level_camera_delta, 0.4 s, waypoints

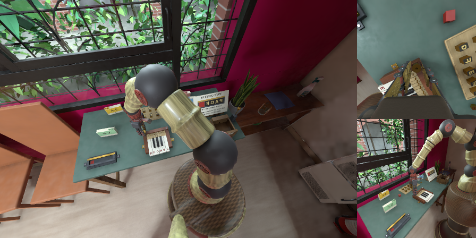R -251 829 429, 0 100 0, 17 0 99, 34. Base. Camera 905, 0 84 54, 100 0 0

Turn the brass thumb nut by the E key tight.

R500500500500394500500 B500500500
